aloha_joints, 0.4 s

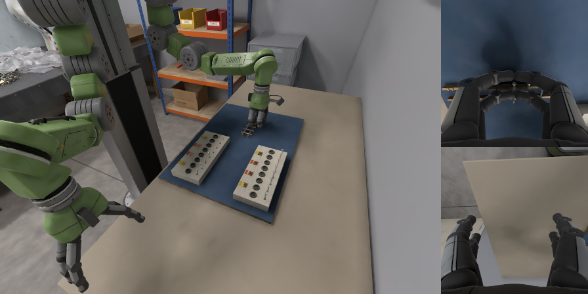R joints 47 -7 53 73 66 -145 -76, 403 -501 91, 18 0 -98, 0 100 0, 126, tips 18 -74 147, 18 74 147, -18 74 147, -18 -74 147. L joints -5 -10 67 43 142 122 -127, 518 144 16, 0 -7 -100, 1 -100 7, 0, tips 18 7 131, 18 -8 131, -18 -8 131, -18 8 131. Torso joints 695. Base. Camera 708 -557 516, -35 67 -66, 90 44 -3
[-0.081, -0.178, 1.163, 0.749, 2.474, 2.138, -2.209, 0.00, 0.018, 0.007, 0.131, 0.018, -0.008, 0.131, -0.018, -0.008, 0.131, -0.018, 0.008, 0.131, 0.829, -0.123, 0.926, 1.273, 1.153, -2.539, -1.324, 1.00, 0.018, -0.074, 0.147, 0.018, 0.074, 0.147, -0.018, 0.074, 0.147, -0.018, -0.074, 0.147, 0.695, 0.000, 0.000, 0.000]

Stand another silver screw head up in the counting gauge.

[-0.108, -0.294, 1.236, 0.870, 2.470, 2.121, -2.191, 0.00, 0.018, 0.005, 0.129, 0.018, -0.004, 0.129, -0.018, -0.004, 0.129, -0.018, 0.004, 0.129, 0.830, -0.125, 0.927, 1.274, 1.154, -2.540, -1.324, 1.00, 0.018, -0.074, 0.147, 0.018, 0.074, 0.147, -0.018, 0.074, 0.147, -0.018, -0.074, 0.147, 0.695, 0.000, 0.000, 0.000]
